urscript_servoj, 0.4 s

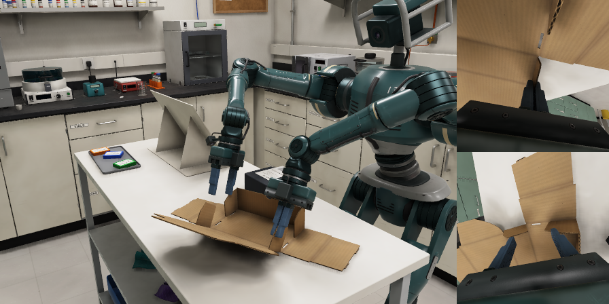R joints 108 36 -119 93 -89 55 -52, 567 -167 95, 34 11 -93, -89 -29 -35, 72. L joints 109 12 -127 92 -108 59 105, 570 70 70, 53 13 -84, -28 96 -3, 2. Torso joints 378. Base. Camera 1144 684 555, -55 -77 -32, -81 59 -3
servoj([1.8920, 0.6331, -2.0746, 1.6193, -1.5495, 0.9631, -0.9051]) # right
rq_move(89) # right
servoj([1.9100, 0.2048, -2.2159, 1.5998, -1.8787, 1.0355, 1.8369]) # left
rq_move(250) # left
set_torso([0.378])
set_base([0.000, 0.000, 0.0000])

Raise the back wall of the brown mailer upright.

servoj([1.8841, 0.6340, -2.0817, 1.6222, -1.5592, 0.9547, -0.8977]) # right
rq_move(86) # right
servoj([1.8921, 0.2526, -2.2756, 1.8750, -2.4323, 1.1352, 2.2358]) # left
rq_move(254) # left
set_base([0.000, 0.000, -0.0001])
